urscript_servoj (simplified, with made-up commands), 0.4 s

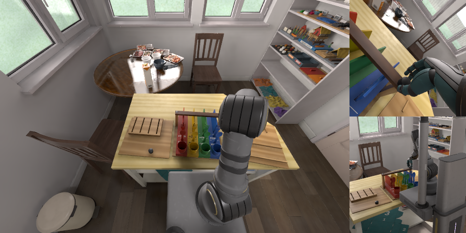R joints -14 24 -44 114 -107 -31 98, 500 -138 172, 0 0 -100, 100 1 0, 26, tips 13 22 105, 17 64 105, 3 56 106. Torso joints 585. Base. Head 0 52. Camera 15 159 751, 62 0 -78, 0 -100 0
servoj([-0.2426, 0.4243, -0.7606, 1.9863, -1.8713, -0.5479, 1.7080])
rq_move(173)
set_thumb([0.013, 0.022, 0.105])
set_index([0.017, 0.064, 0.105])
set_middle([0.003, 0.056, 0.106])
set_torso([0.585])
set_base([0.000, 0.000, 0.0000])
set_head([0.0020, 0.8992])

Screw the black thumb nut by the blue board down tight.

servoj([-0.2424, 0.4257, -0.7604, 1.9855, -1.8712, -0.5481, 1.7089])
rq_move(228)
set_thumb([0.016, 0.050, 0.097])
set_middle([0.004, 0.041, 0.102])
set_base([0.000, 0.000, 0.0001])
